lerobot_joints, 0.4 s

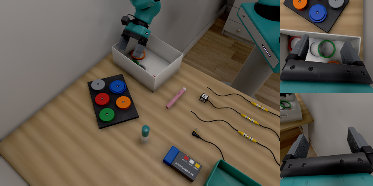R joints -22 20 132 34 -39 113, 555 -139 273, 90 14 -42, 33 -85 42, 94. L joints -8 62 59 106 -59 80, 826 184 107, 43 55 -71, 63 -75 -21, 78. Camera 860 807 677, -8 -58 -81, -99 10 3
{"right_j1.pos": -21.9, "right_j2.pos": 19.7, "right_j3.pos": 132.3, "right_j4.pos": 33.8, "right_j5.pos": -39.0, "right_j6.pos": 113.3, "right_grip.pos": 100, "left_j1.pos": -8.3, "left_j2.pos": 62.2, "left_j3.pos": 59.1, "left_j4.pos": 106.4, "left_j5.pos": -58.7, "left_j6.pos": 80.4, "left_grip.pos": 83}

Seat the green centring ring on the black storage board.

{"right_j1.pos": -21.9, "right_j2.pos": 19.7, "right_j3.pos": 132.3, "right_j4.pos": 33.7, "right_j5.pos": -39.0, "right_j6.pos": 113.3, "right_grip.pos": 100, "left_j1.pos": -8.2, "left_j2.pos": 63.0, "left_j3.pos": 59.1, "left_j4.pos": 105.9, "left_j5.pos": -58.6, "left_j6.pos": 81.1, "left_grip.pos": 83}
